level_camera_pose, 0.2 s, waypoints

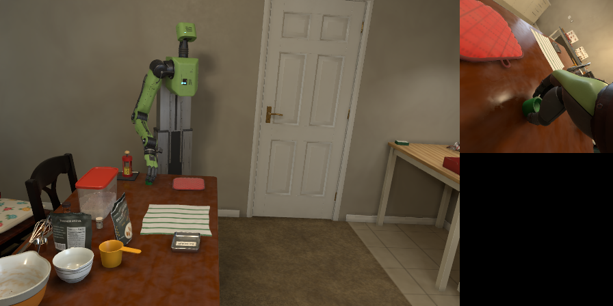R -416 743 1935, -21 96 -17, 50 -5 -86, 36, tips 15 21 124, 21 71 125, 4 72 125, -12 66 122. Base. Camera 773, 2 28 96, 100 -6 0
R396686734479596483550495414036t500500500i500500500m500500500r500500500 B500500500

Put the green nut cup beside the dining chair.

R396686734480596483549495413040t500499500i500503500m500504500r500504500
